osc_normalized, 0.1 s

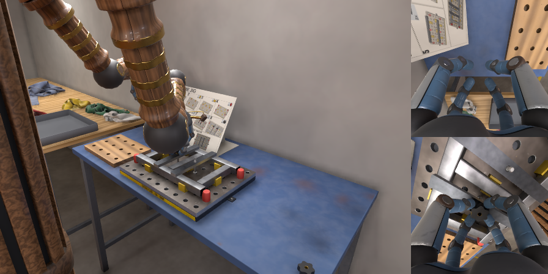R 520 101 961, 0 0 -100, -98 22 0, 33, tips 0 -26 178, 27 -1 178, 0 26 178, -26 0 178. L 680 513 1057, 0 0 -100, -71 -71 0, 42, tips 0 31 179, 31 0 179, 0 -30 179, -31 0 179. Base. Camera -163 -663 1454, 69 61 -39, 67 -74 1

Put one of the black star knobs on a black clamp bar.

[0.000, 0.000, 0.000, 0.001, 0.001, -0.297, 0.82, 0.000, 0.000, 0.000, 0.000, 0.000, 0.000, 0.000, 0.000, 0.000, 0.000, 0.000, 0.000, 0.000, 0.000, 0.000, 0.000, 0.000, 0.000, 0.57, 0.000, 0.000, 0.000, 0.000, 0.000, 0.000, 0.000, 0.000, 0.000, 0.000, 0.000, 0.000, 0.000, 0.000, 0.000]
